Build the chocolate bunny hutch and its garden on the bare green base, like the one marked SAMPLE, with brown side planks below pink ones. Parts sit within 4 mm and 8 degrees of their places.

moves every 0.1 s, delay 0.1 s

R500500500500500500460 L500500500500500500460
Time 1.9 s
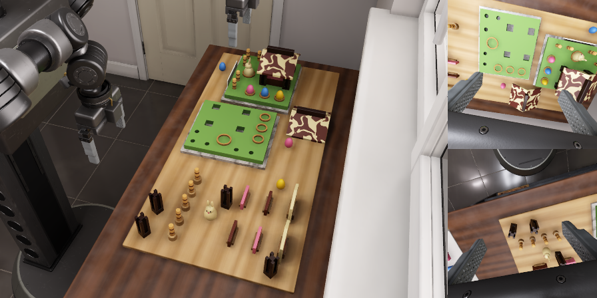C546 R434682433500600500534500594110e414600376 L511663518500600500534500594110e463589559

R499501495500503500460e495497497 L497501496500503500460
R498502487500509500460e488493492 L493504488500507499460
R494503472500520500460e477491481 L485509475499514498500
R490505456500531500464e466493470 L477513460498522497500
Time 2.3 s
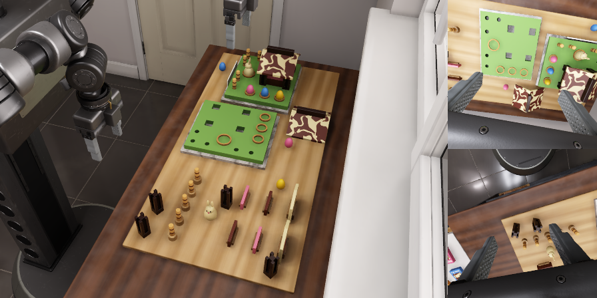C546 R434682431500600500541500591069e412599375 L510665515501600500539500592110e463589559

R485507442500540500500e459502458 L470517449498528497500
R482509437500545500500e456511453 L467520443498531497500
R478510436500547500500e451509456 L467522441497532497460
R476511438500548500500e447509461 L467522441496532498460
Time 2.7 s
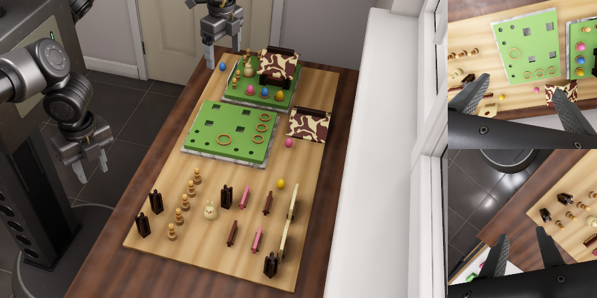C546 R428685409500600500582500557040e398599360 L499671496504600497570499571084e464589554

R472510441499547500500e445513463 L467522443496532498463
R469511442499548500500e442514467 L466523444496532499500
R466512443499547500500e441517471 L466524443496532499500
R464513444500547500500e440524472 L466525442495532499500
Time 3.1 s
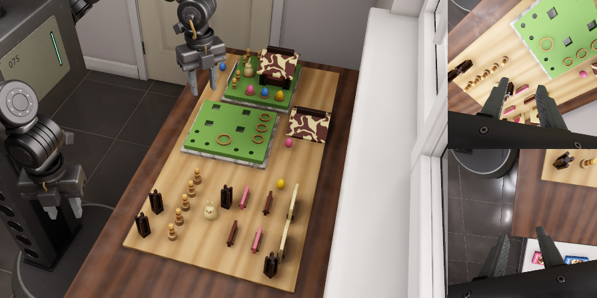C546 R417690386500600500600500498040e377604346 L486680474504599491593500536040e467591541

R463514450500543500500 L466526443495532499500
R466514458499537500500 L466526444495531500500
R474514469499528501500 L466528445496531501500e499519453
R484512481499518501500 L467528446495531501500e496520452
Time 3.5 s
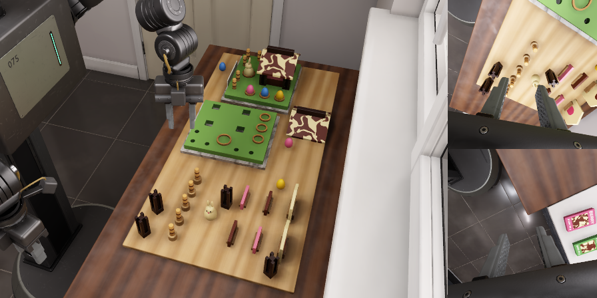C546 R403695368501600501584500445040e354615336 L473690452499599484600500494040e468597524

R492507491499509501500 L468530447495530501500e493522451
R497503497 L468531447495530501500
L469534450496529502500
L469536451497528502500
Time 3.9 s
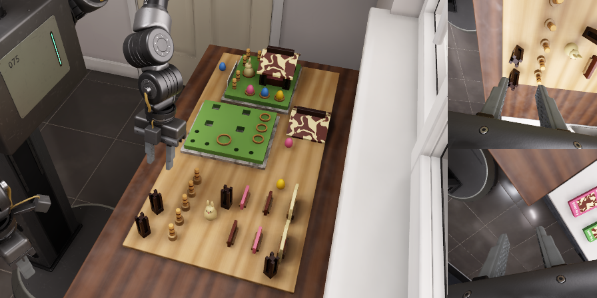C546 R400698364500600500576500436040e349621333 L460702431490598481589500455040e466605505

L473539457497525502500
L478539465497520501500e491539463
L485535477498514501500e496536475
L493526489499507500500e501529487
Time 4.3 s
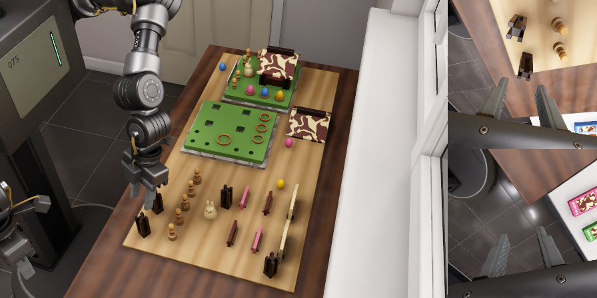C546 R400698364500600500577500436040e349621333 L449717415482597482570501429040e461619487

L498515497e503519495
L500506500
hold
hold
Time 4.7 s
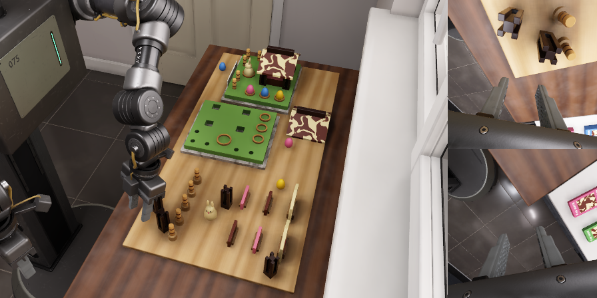C546 R400698364500600500577500436040e349621333 L448722413481597483568500426040e462628484

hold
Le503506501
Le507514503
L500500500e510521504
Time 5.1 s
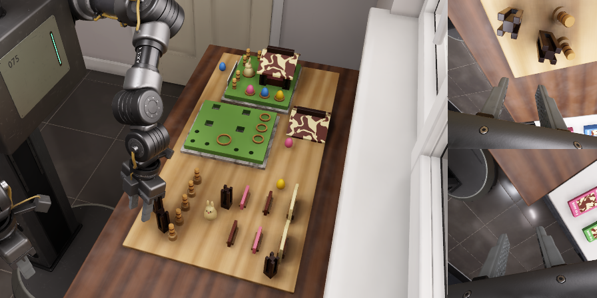C546 R400698364500600500577500436040e349621333 L448722413481597483568500426040e462628484

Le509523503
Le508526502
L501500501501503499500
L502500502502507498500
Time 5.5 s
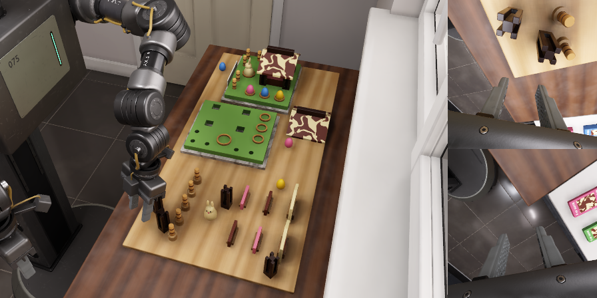C546 R400698364500600500577500436040e349621333 L448722413481597483568500426040e466637485

L504499503503516495500
L507499505505527492500
L510498505505533490500
L511498505505533489500e478488482
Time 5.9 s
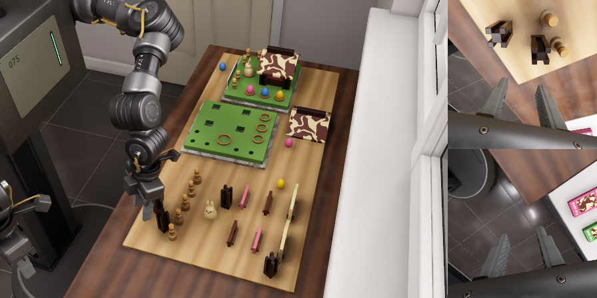C546 R400698364500600500577500436040e349621333 L451722415485599492547500412040e462635481

L510498503503531489500e489511487
L511499504502534488500e498526492
L513499505501539487500e501516497
L515499505499542485500e502493503
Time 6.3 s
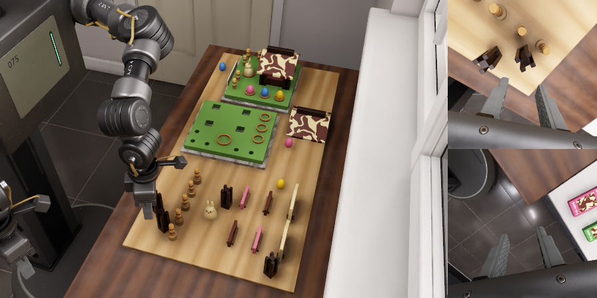C546 R400698364500600500577500436040e349621333 L455722416498600499504499400040e457637476

L514499503497543484500e506482510
L512499502495540486500e511485514
L510500501494535489500
L508502500495527492500
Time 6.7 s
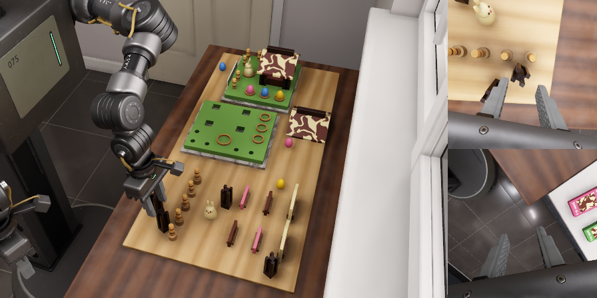C546 R400698364500600500577500436040e349621333 L460721417516598491451500413040e459634479

L506504500496517495500
L503503500498509497500
L500501500499504499500
L499500500
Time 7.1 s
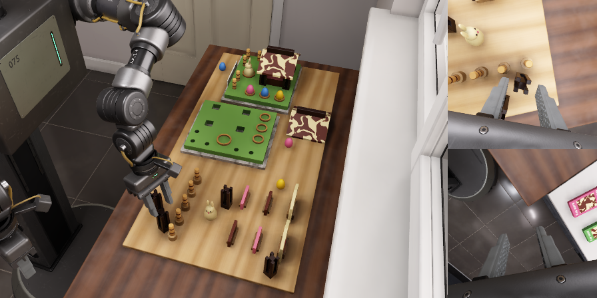C546 R400698364500600500577500436040e349621333 L462723417519597483433500426040e463633483

hold
hold
L500504500500502500500
L499510499500504500500
L499519499
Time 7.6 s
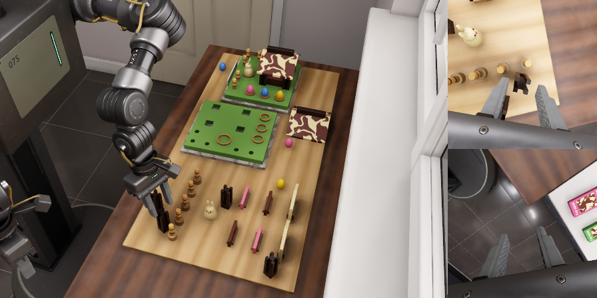C546 R400698364500600500577500436040e349621333 L462723417519597482431500427040e463633483

L500524500
L501522501
L500515500500500500482
L499507500
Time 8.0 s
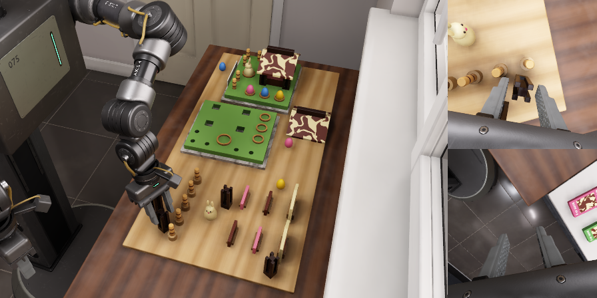C546 R400698364500600500577500436040e349621333 L462732417519597482430500429040e463638482

hold
hold
hold
hold
L501499500
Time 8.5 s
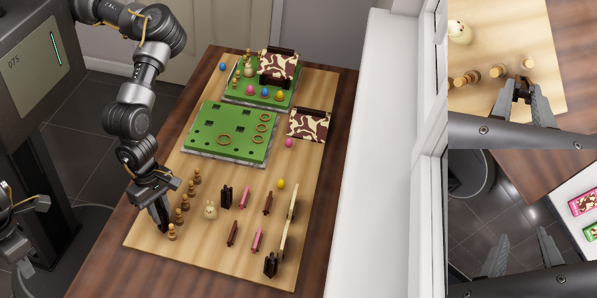C546 R400698364500600500577500436040e349621333 L462733416519597482430500429024e463640482

L500494500
L500487500
L500475501
L501466503
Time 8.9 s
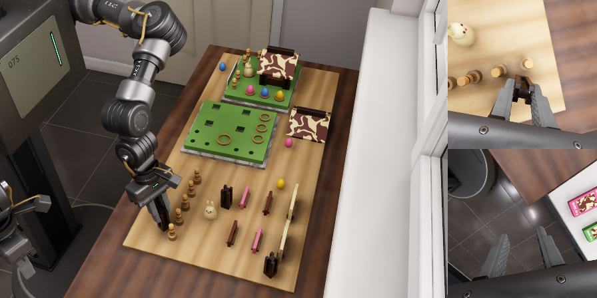C546 R400698364500600500577500436040e349621333 L462730416519597482430500429024e463638482

L503459512500498500500
L507458524500496500500
L513465542500493501500
L518474556500492501500e525476548
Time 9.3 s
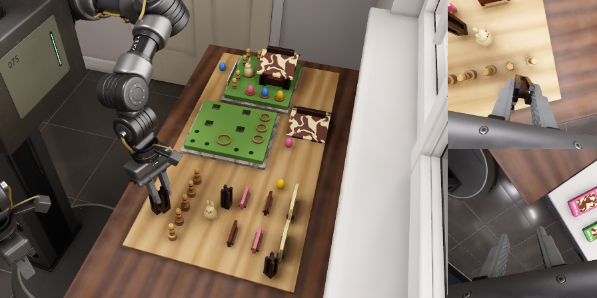C546 R400698364500600500577500436040e349621333 L463714422519597482432500427024e465628488

L521485565500490500500e526482553
L521492568500490500500e525487556
L520499568501489500500e519485555
L521501568501489501500e515485556
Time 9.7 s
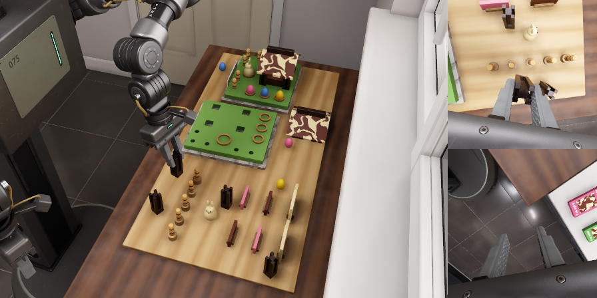C546 R400698364500600500577500436040e349621333 L471709446521596484442500419024e475621507

L520504567501489500500e514491556
L520507568500490500500e514499559
L520511568500490500500e512505559
L521513568501489501500e510508561
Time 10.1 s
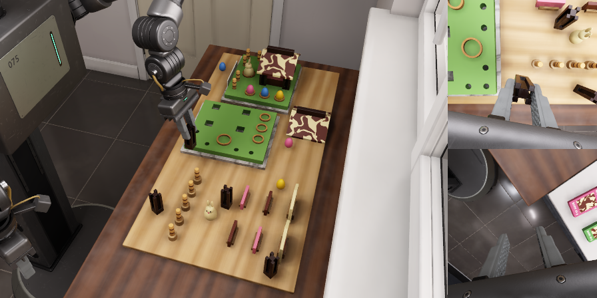C546 R400698364500600500577500436040e349621333 L479710472523596487454500411024e481617529

L520515566501489501500e507513560
L519517564501490500500e504516560
L516521557500492500500e501519554
L514522548500493500500e499518544
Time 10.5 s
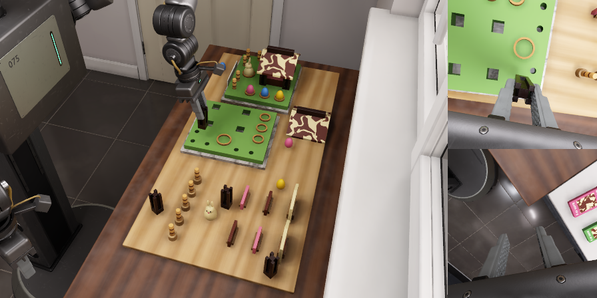C546 R400698364500600500577500436040e349621333 L486716497524597491467500406024e484622553

L509520531500495500500e500516528
L506516517
L502509505501499500500
hold
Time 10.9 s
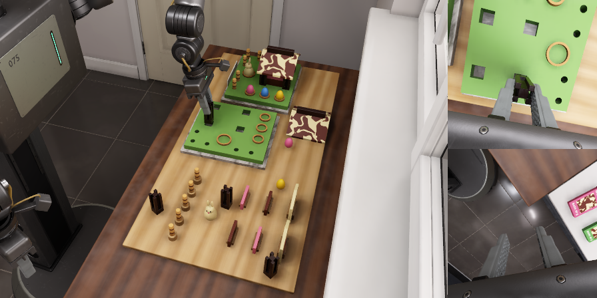C546 R400698364500600500577500436040e349621333 L490724509524597492472499404024e484628566

hold
hold
hold
L499503501
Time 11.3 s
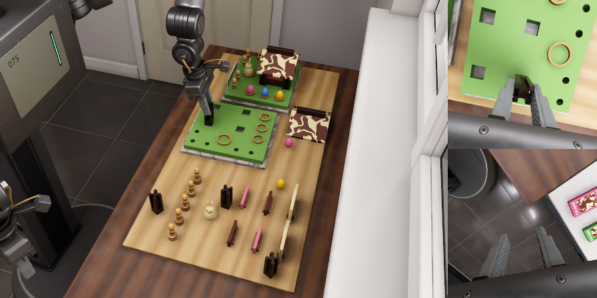C546 R400698364500600500577500436040e349621333 L490724509524597493472500404024e484629566

L499506501
L499509500
L500510500
L500511500
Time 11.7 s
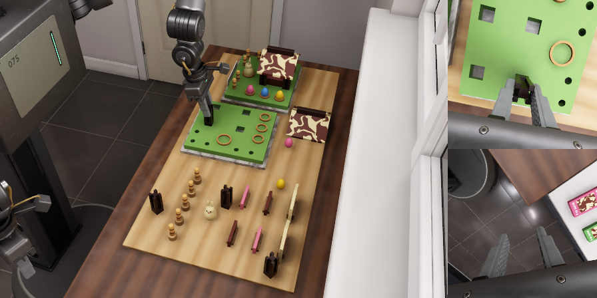C546 R400698364500600500577500436040e349621333 L490727509524597493472500404024e484630565

L500510500
hold
hold
hold
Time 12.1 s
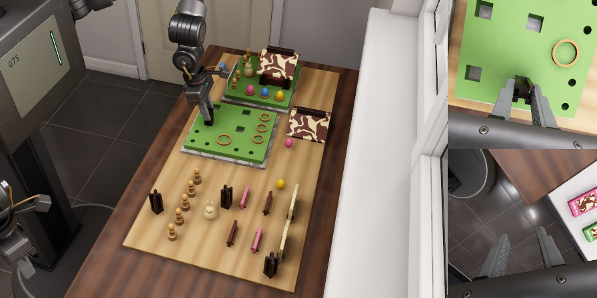C546 R400698364500600500577500436040e349621333 L490730509524597493472500404024e485633565

L500500500500500500512
hold
hold
hold
L500492501
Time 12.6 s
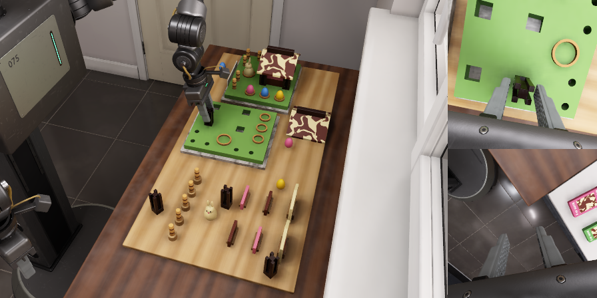C546 R400698364500600500577500436040e349621333 L490730509524597493472500404036e485633565

L500477501
L497465494500501500504
L492462483500503501500
L485468467501506503500e496471470
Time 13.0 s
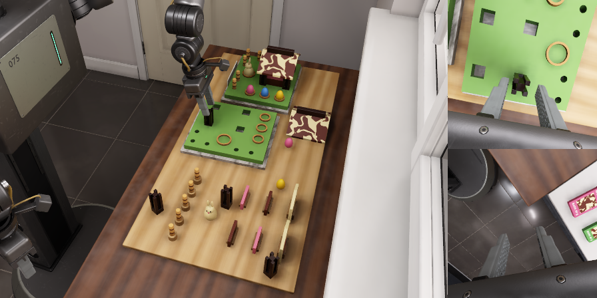C546 R400698364500600500577500436040e349621333 L489721508524597493472500404040e484628566

L479476451502508504500e499475453
L474485440502510505500e499483439
L472491434502511506500e498490434
L471496435503512506500
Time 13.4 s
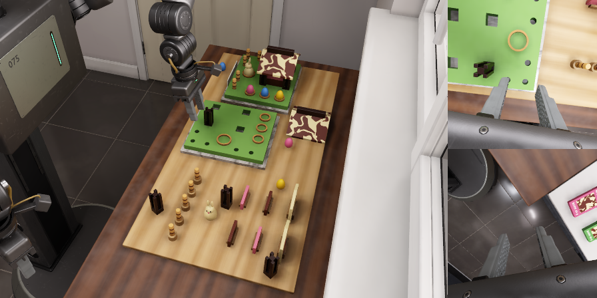C546 R400698364500600500577500436040e349621333 L481712489518598492461500408040e483619550

L471500435503512506500
L471503436503511506500
L472505436503511506500
L472508437503511505500e481508437
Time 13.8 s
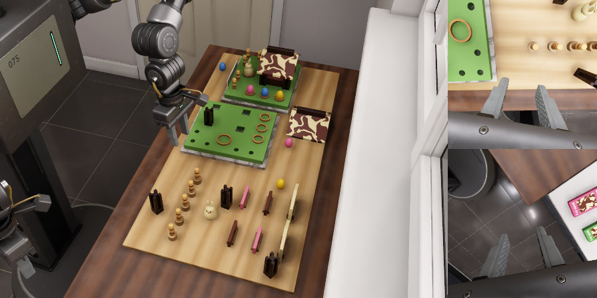C546 R400698364500600500577500436040e349621333 L470712464509599495447500415040e480618524

L472512437503512505500e476511436
L474515442503511504500e474514441
L477518448502509504500e474518447
L483519461501507503500
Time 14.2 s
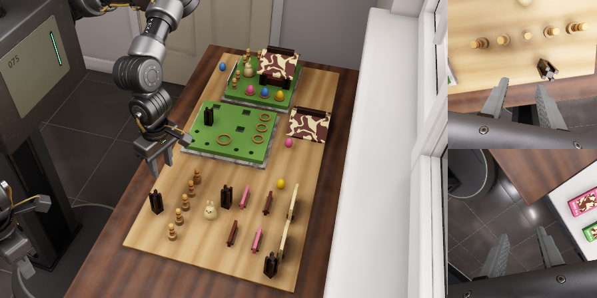C546 R400698364500600500577500436040e349621333 L459717440502600499435501424040e471623499

L490518477
L496513491500502500500
L499506498
hold
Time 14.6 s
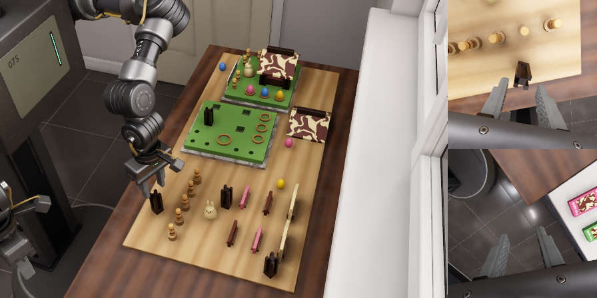C546 R400698364500600500577500436040e349621333 L455723431500600500431500427040e465629487

hold
hold
L501504500500502500500
L502510500500504500500
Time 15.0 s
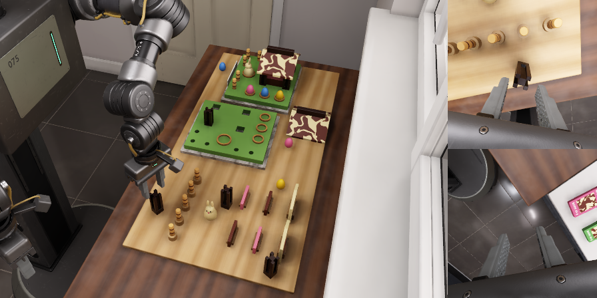C546 R400698364500600500577500436040e349621333 L455723431500600500431500427040e465629487

L501519500
L501523500
L500521500
L500515501500500500482
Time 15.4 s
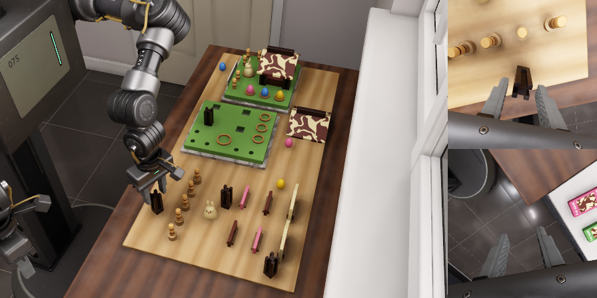C546 R400698364500600500577500436040e349621333 L456731431500600500429500430040e465633486

L500507500
hold
hold
L500499500
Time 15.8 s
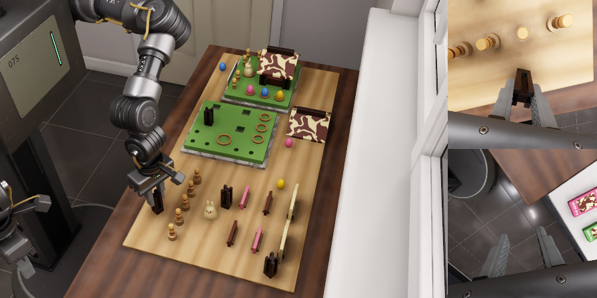C546 R400698364500600500577500436040e349621333 L456733431500600500429500430024e466636485

L500494500
L500487502500500500497
L505477508500499500500
L511471517500497500500
L523469532500494500500
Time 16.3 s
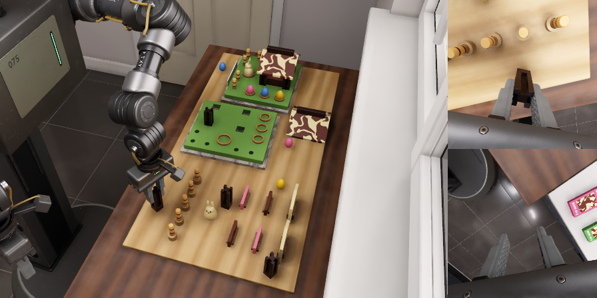C546 R400698364500600500577500436040e349621333 L456729432500600500429500430024e466633487

L531472545500493501500
L539477555500491501500e526480556
L540483558500491500500e523483558
L540488558501491500500e520488558
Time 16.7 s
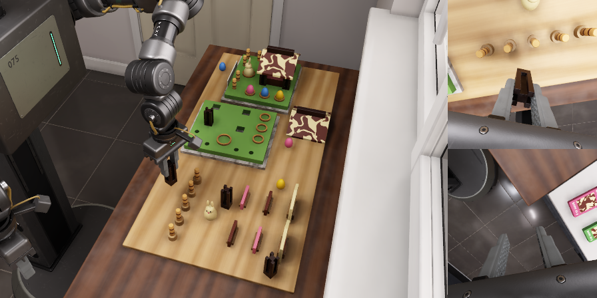C546 R400698364500600500577500436040e349621333 L467718447500600500435500424024e474624504

L541490558501491500500e517492558
L541493558501490500500e514494558
L541495559500490500500e510496557
L541497559500490500500
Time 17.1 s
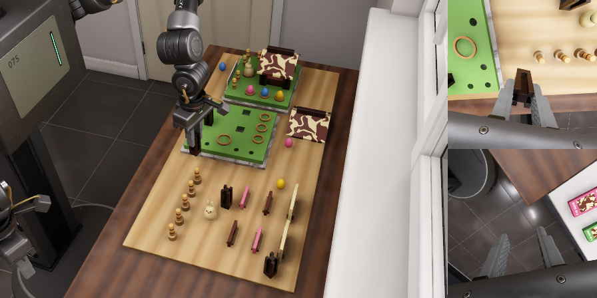C546 R400698364500600500577500436040e349621333 L483714469500600500446500416024e481621526

L541499560500490500500
L541502558500490500500
L541505559501491500500
L541508558501491500500e499506540
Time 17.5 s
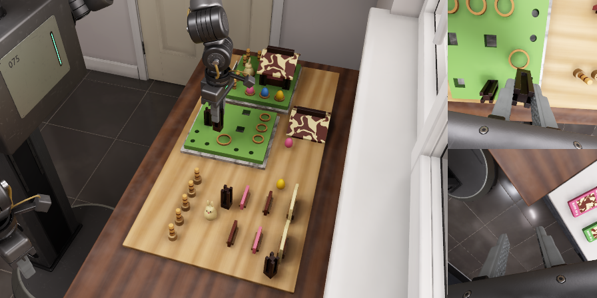C546 R400698364500600500577500436040e349621333 L498714492500600499457499410024e484621548

L540511557501491500500e498507536
L535516550500491499500
L528520541500493499500
L519521528
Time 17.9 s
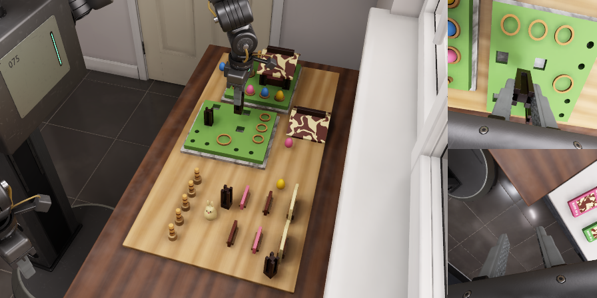C546 R400698364500600500577500436040e349621333 L514718514499600500468500405024e483625562

L510517514500498500500
L503510504
hold
hold
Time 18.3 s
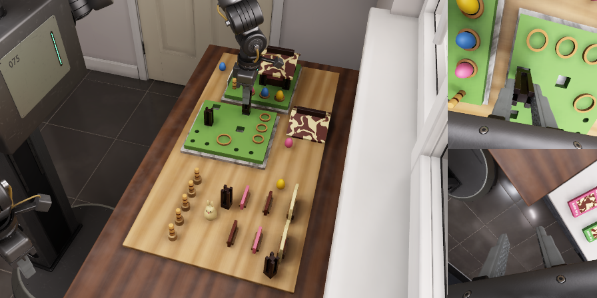C546 R400698364500600500577500436040e349621333 L519725521499600500472499404024e484630565

hold
hold
L500503500
L500506500500500499500
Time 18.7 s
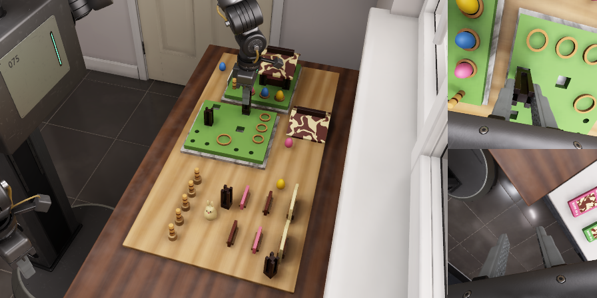C546 R400698364500600500577500436040e349621333 L519725521500600500472500404024e484630565

L500509500e502511502
L500510500e503514501
L500511501
L500510500
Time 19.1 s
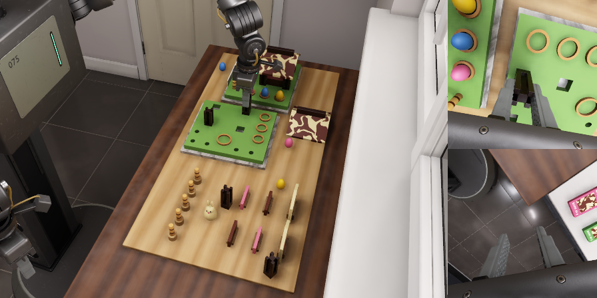C546 R400698364500600500577500436040e349621333 L519728521501600500472500404024e485633566

L500506500
hold
hold
L500500500500500500511
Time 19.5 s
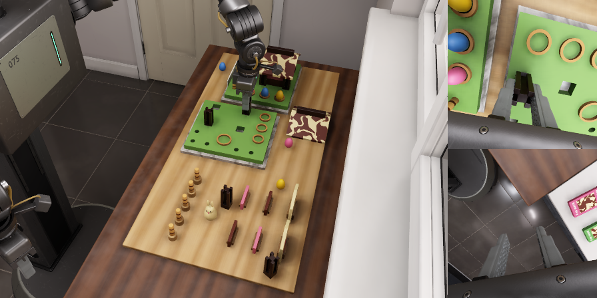C546 R400698364500600500577500436040e349621333 L519730521501600500472500404024e485635566

hold
hold
hold
L499498500
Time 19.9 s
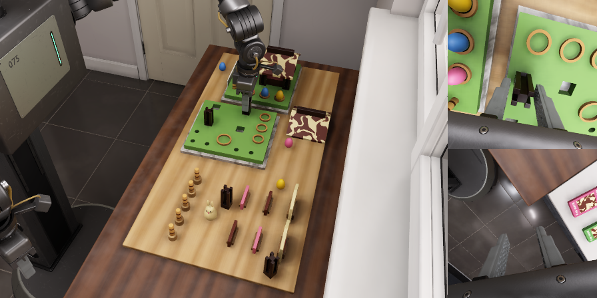C546 R400698364500600500577500436040e349621333 L519730521500600500472500404035e485635566

L499485501
L499470499500500500490
L495462489
L487466476
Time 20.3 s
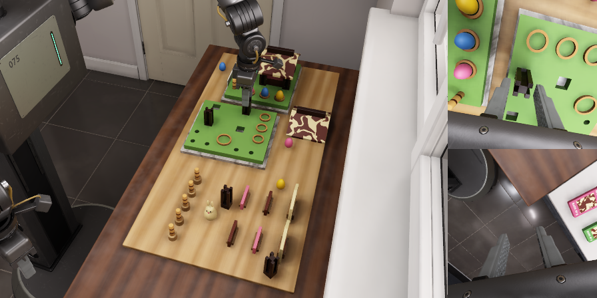C546 R400698364500600500577500436040e349621333 L519723521501600500472500404035e484632567

L478475459
L472484446
L467493438500501501500e504493455
L466499436e503496450
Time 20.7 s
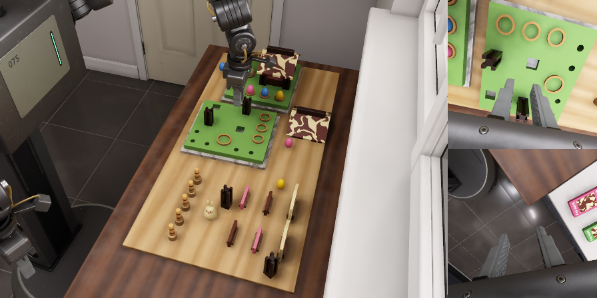C546 R400698364500600500577500436040e349621333 L510714505501600500472500404025e484626559

L465504436
L466506437
L467508438500501500500
L467510437
